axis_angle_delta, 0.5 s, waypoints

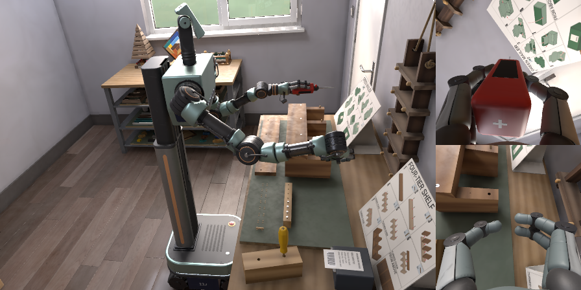R 681 -231 973, 18 67 -72, 98 -7 19, 19, tips 0 -19 130, 12 17 130, -12 17 131. L 591 265 1087, 100 -2 1, 2 66 -75, 35, tips 0 25 144, 12 -28 147, -12 -27 147. Base. Camera 432 -1462 1784, -17 85 -51, 99 14 -10

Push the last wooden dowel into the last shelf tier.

right position: -0.2 0.5 0.2; rotation: -0.62 -0.79 0.01 0.3; thumb: 0.0 0.0 0.0; index: 0.0 0.0 0.0; middle: 0.0 0.0 0.0
left position: -0.2 0.5 0.0; rotation: -1.00 0.02 -0.07 0.3; gripper: 2.1; thumb: 0.0 -3.5 -1.8; index: 0.0 2.9 -1.0; middle: 0.0 2.6 -0.8
base: 0.1 -3.4 -3.4
